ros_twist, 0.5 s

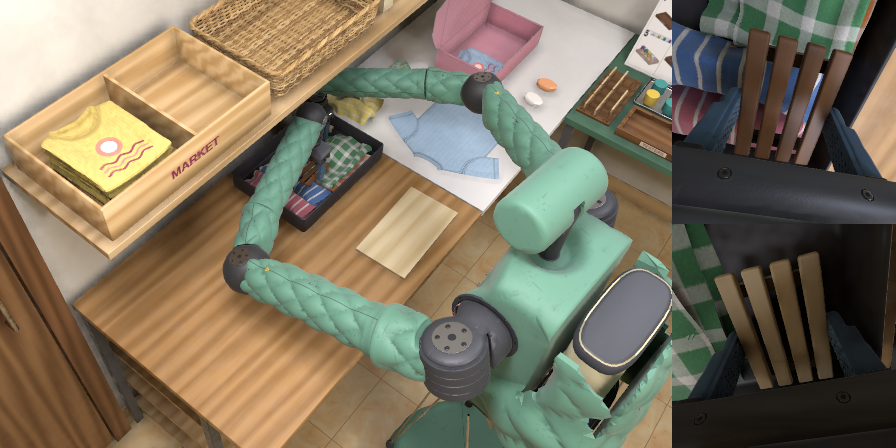R 984 -313 832, 0 0 -100, 100 10 0, 71. L 830 -128 912, 1 0 -100, -100 -10 -1, 71. Base. Camera -135 878 2474, 39 -46 -80, -73 -68 4

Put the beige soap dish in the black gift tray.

right_twist: {linear: {x: 0.001, y: 0.000, z: -0.011}, angular: {x: 0.00, y: 0.00, z: 0.00}}
right_gripper: {position: 0.066}
left_twist: {linear: {x: 0.000, y: 0.000, z: 0.000}, angular: {x: 0.00, y: 0.00, z: 0.00}}
left_gripper: {position: 0.067}
cmd_vel: {linear: {x: 0.000, y: 0.000}, angular: {z: 0.000}}
